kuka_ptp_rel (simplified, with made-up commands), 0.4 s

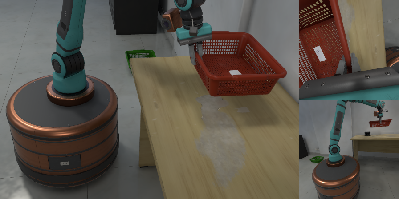R joints 98 13 86 4 68 -143, -30 -776 949, 4 -23 -97, -69 70 -19, 14. Camera -990 -1222 1490, 69 45 -57, 58 -82 5

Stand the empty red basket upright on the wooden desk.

PTP_REL {A1 3.28, A2 8.64, A3 -6.65, A4 0.85, A5 -1.72, A6 -3.80}
GRIP(0.0)
